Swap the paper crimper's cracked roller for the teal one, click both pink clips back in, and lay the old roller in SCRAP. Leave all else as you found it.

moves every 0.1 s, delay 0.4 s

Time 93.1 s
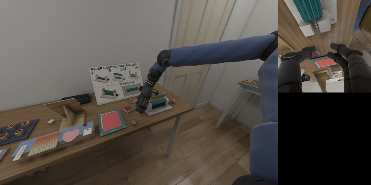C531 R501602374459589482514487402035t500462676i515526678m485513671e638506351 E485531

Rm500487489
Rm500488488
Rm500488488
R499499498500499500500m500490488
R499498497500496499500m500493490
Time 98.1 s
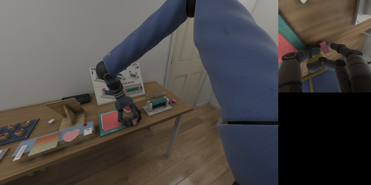C531 R494610349539588473592461507002t500476664i515526678m485475619e551468358 E485531

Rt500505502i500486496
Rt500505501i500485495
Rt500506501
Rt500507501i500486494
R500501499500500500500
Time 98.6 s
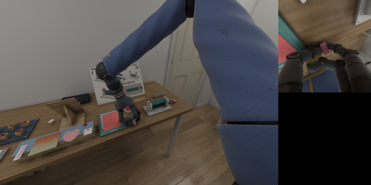C531 R494610349540588473592461508000t500484667i515515676m485475619e550468358 E485531

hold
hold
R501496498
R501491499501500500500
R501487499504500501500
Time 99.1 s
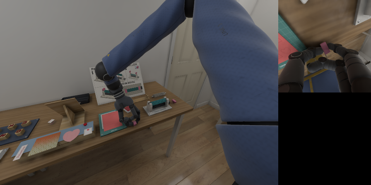C531 R494610349540588473592460508000t500486670i515516678m485475619e550468358 E485531

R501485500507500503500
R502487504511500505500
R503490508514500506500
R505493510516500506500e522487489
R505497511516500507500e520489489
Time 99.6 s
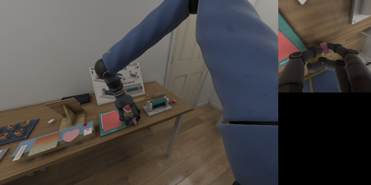C531 R495606349538590478592462505000t500484671i515516678m485475619e553465355 E485531

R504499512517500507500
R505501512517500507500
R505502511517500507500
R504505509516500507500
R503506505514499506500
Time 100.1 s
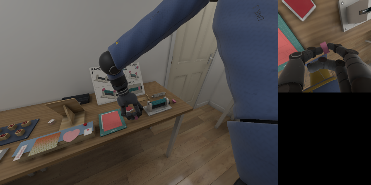C531 R497604356527596504596473496000t500484671i515516678m485475619e564458349 E485531

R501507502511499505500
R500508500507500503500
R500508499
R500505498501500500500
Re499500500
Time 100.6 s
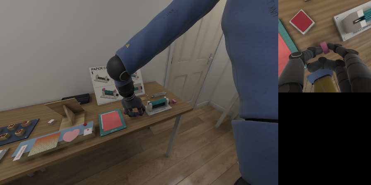C531 R498607361516594529599486491000t500484671i515516678m485475619e568458348 E485531

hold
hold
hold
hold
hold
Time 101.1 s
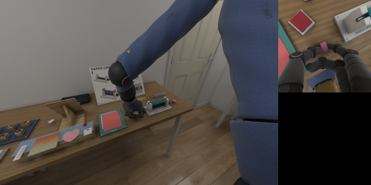C531 R498609361515594532599488490000t500484671i515516678m485475619e566458349 E485531

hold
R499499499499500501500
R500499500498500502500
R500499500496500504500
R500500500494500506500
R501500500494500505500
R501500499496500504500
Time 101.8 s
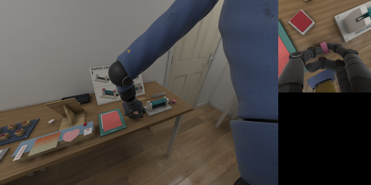C531 R498609361514594531599488490000t500484671i515516678m485475619e567459349 E485531

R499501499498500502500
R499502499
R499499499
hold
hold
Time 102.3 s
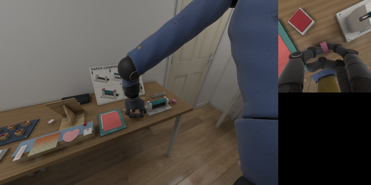C531 R498610362506597523600496491000t500485671i515516678m485475619e581463351 E485531

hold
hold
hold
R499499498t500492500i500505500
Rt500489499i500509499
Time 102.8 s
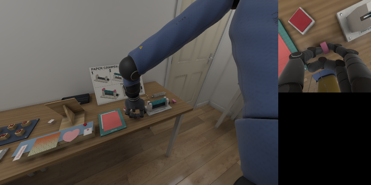C531 R498610362506597522600496491000t500485671i515516678m485475619e581464351 E485531

Rt500490499i500508498
Rt500490498i500511500
Rt500495498i500506501
Rt500499499i500503502
Ri500499501
Rt500502500
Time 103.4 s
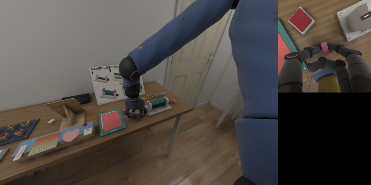C531 R498610361506597522600496491004t500473670i515524676m485475619e581464351 E485531

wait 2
R500494499499500500500
R500487500497500501500
R499479500495500501500
R499474500494500502500
R499477499495500502500
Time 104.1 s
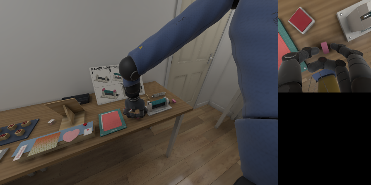C531 R498610361506597522600496491005t500472669i515526678m485475619e581464351 E485531

R500484499496500501500e513498494
R499492500
hold
hold
hold
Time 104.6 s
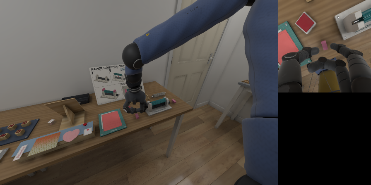C531 R498599361503599513600498492005t500472669i515526678m485475619e591462347 E485531

hold
hold
R499499499499503500500t500471508i500514500m500515530
R499499499498506501500t500464508m500566559
R499499500498507502500t500469505
R500500500497508502500t500483500
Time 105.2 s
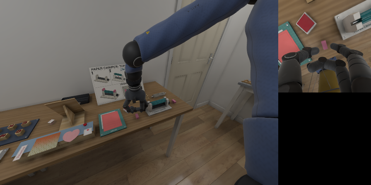C531 R498599362503599513600498492005t500472669i515526678m485475619e591462346 E485531

R500500500496511503500t500490500
R499500500495514503500
R499500501495515504500t500499500e516512504
R499500501494516504500t500507499
R500500500494517504500t500513499
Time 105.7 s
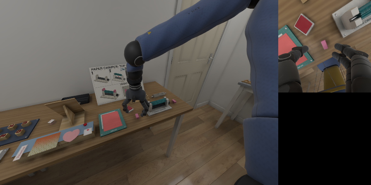C531 R498599362501600507597500477084t500433677i515540678m485539678e595465348 E485531

R500500501494516504500t500516500
R500500501494516504500t500515500
R500500500494516504500t500513500e521516503
R499501500494516504500t500501500m500499500
R499500500494517504500t500505500i500495500m500495500
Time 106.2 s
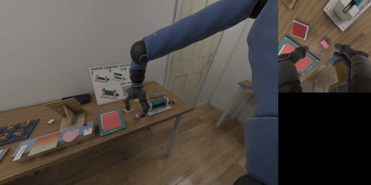C531 R498599363494600497586503449075t500443676i515540678m485540678e604472350 E485531

R500500501494517504500i500500501m500500501
R500500500494516505500t500505500i500501500m500501500
R500501500494516505500t500503500i500499500m500500499e523518499
R500501500495516504500t500502500i500501500m500501500
R499500500495516504500i500501500
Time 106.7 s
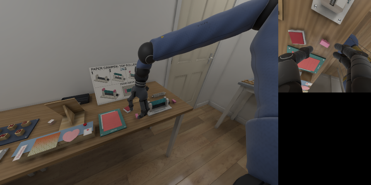C531 R498600363485598489566502425061t500455676i515538678m485538678e614480352 E485531

R500500500494517504500
R501501500494517504500m500501500
R500501500494516504500
R499500500494516504500
R500500500495515504500e521518495
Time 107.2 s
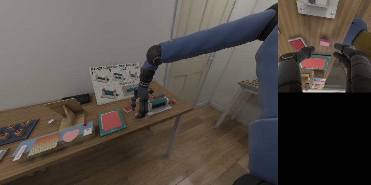C531 R498601364473595485541497409060t500457676i515540678m485540678e625489351 E485531

R500500499496512504500
R500499499497509503500
R499499499497507502500
R499500499498506502500
R499500499499504501500
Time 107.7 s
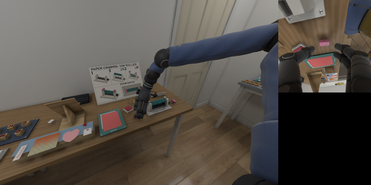C531 R498602364462591485516490402060t500457676i515540678m485540678e633497350 E485531

hold
hold
hold
hold
R499504499500501500500t500508500i500492500m500492500
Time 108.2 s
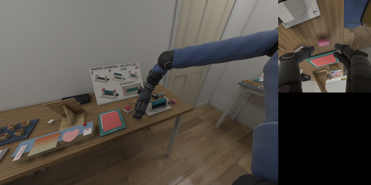C531 R498602364458589485506487401060t500457676i515540678m485540678e638501349 E485531

R498510499500502500500t500512500i500488500m500488500
R498513499500502500500t500512500i500488500m500488500e500506503
R498511499500502500500t500512500i500488500m500488500e500504502
R499506498t500512500i500488500m500488500
Rt500512500i500488500m500488500
Rt500504498i500495498m500498499
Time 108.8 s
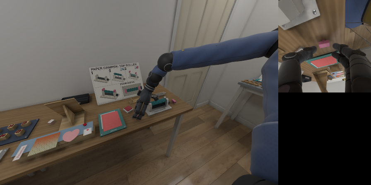C531 R497606364457589486504486401040t500468677i515530678m485530678e637502350 E485531

Rt500512494i500486494m500495496
Rt500521490i500479491m500489494
Rt500523490i500477491m500487494
R499499499t500522490i500473490m500489496
R499498499t500520492i500471490
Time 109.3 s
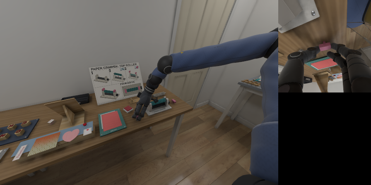C531 R497607364457589486503486401025t500475677i515527680m485519678e637503350 E485531

R499494499m500498500
R500488500i500470489
R502479502500499500500
R506471505499497499500
R515467514498496499500e508490487
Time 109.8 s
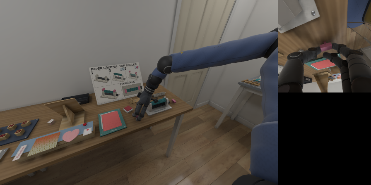C531 R497607364457589486503486401014t500480675i515529679m485504671e637503350 E485531

R523468522497495499500e511491486
R530471528497495499500e511494487
R531477529497495499500e508495490
R529484526498495499500
R523489521499496498500e502502499
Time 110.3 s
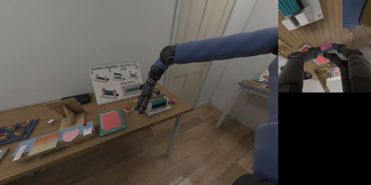C531 R504593370459589482508484402015t500480675i515529679m485505671e641498344 E485531

R515496513499497498500e501508504
R508501507e500510506
R503501503
hold
hold
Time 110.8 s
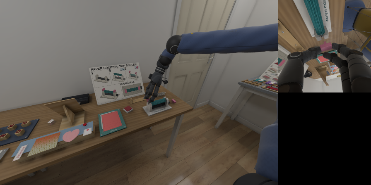C531 R518586382461589476515480403015t500480675i515529679m485505671e644498341 E485531

hold
R499503498t500518493i500469488
R500506497
R500510497
R500511498
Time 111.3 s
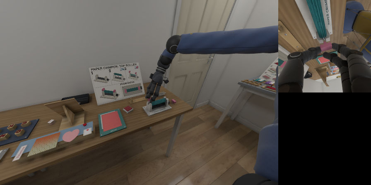C531 R519586383462589475515480403015t500480675i515529679m485505671e644500342 E485531

R499511499
R500510499
R500507499
R500509499
hold
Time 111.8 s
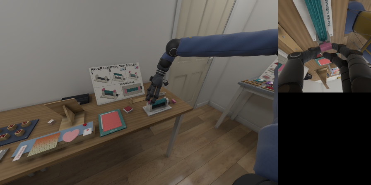C531 R519591383462589475515480403015t500479675i515529679m485505671e645502343 E485531

R500508499t500521491i500473492
hold
R500507498
hold
hold
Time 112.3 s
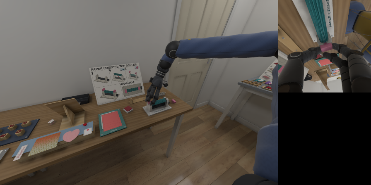C531 R519593384462589475515480403014t500481674i515530679m485505671e645503344 E485531

R500500497
R499494497
R499494497
hold
hold
hold
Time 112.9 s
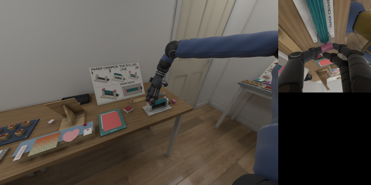C531 R519592384462589475515479403014t500482674i515531679m485505671e644503344 E485531

R499497499t500511496i500486496
Rt500501500i500500501
Rt500499500i500501500m500502500
Rt500498499i500503499m500503500
R499494499t500497499i500503499m500505500e500497498
R500489499t500492500i500506499m500515503
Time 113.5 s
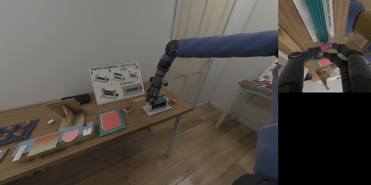C531 R518592383462589475516480403015t500480675i515531680m485505671e645503344 E485531

R501484499t500482501i500512499m500527505
R505482501t500484501i500509499m500526505
R515486506t500489501i500503499m500519503
R526492510501500501500m500510502
R537499515i500498500m500505501e519507485
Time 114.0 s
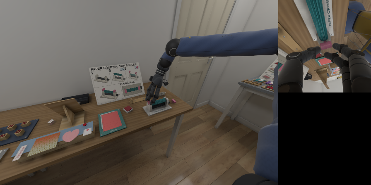C531 R519589383462589475515480403030t500473675i515536679m485515673e645501342 E485531

R544504517501500500500t500499500e520508484
R546507518502501500500m500502500e519511485
R546509518502501500500i500499500e519512486
R546511518502500500500e517512488
R546512518502500500500e515512489
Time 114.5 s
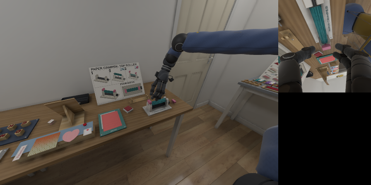C531 R532585389460589476515481403059t500459676i515542678m485539678e652503336 E485531

R546515518e513513491
R543517517502501500500e511514493
R535519514e509512495
R526519510
R514516505501500499500
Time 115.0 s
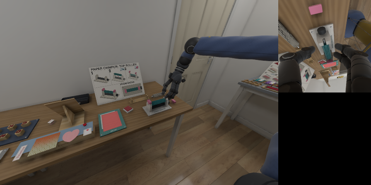C531 R557591399458589479515484402060t500458676i515541678m485540678e662510328 E485531

R505512501
hold
R499500499
hold
hold
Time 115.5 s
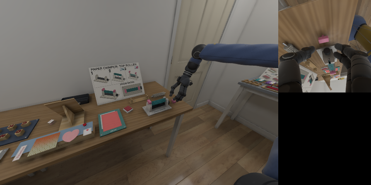C531 R571601405458589481514485402060t500458676i515541678m485540678e665515327 E485531

hold
R499504499501501500500t500508500i500491500m500492500
R499509499501502500500t500512500i500488500m500488500e504514501
R500512498500502500500t500512500i500488500m500488500e504516502
R500512498t500512500i500487500m500488500e504515502
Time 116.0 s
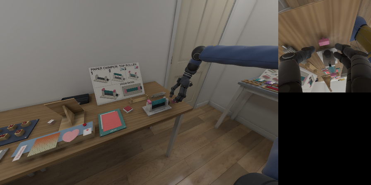C531 R571602405458589481514486402060t500458676i515541678m485540678e665515327 E485531

R499506498500501500500t500512500i500487500m500488500
R499501498t500512500i500492500m500488500
Rt500504498i500495498m500499499
Rt500512494i500485494m500495497
Rt500521490i500477491m500490495
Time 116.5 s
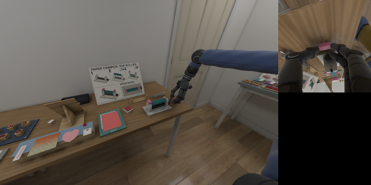C531 R571608405458589482512486402030t500473677i515526679m485526678e667520327 E485531

Rt500523490i500476491m500487495
Rt500523490i500473490m500489496
R499497499t500521491i500471489
R499494499i500469489
R499489499
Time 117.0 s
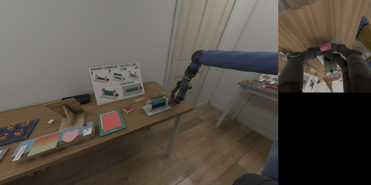C531 R571608405458589482511486402018t500479675i515529679m485511674e667521327 E485531

R498481498
R494474497499499499500
R485467495498498499500
R476465492497498499500e484478510
R468469489497498499500e481473510
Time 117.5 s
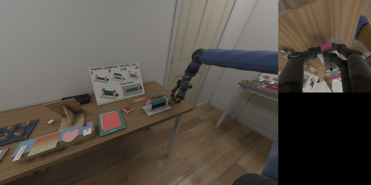C531 R571604405458589483511486402015t500479675i515529679m485505671e667520326 E485531

R465475487497498499500e481475510
R469482488498498499500
R475487490498498500500
R484495493
R491500496
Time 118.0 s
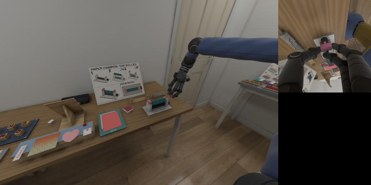C531 R559589401460589477514482403015t500479675i515529679m485505671e659508331 E485531

R496501498500500500500
hold
hold
hold
R500502498t500520492i500469488
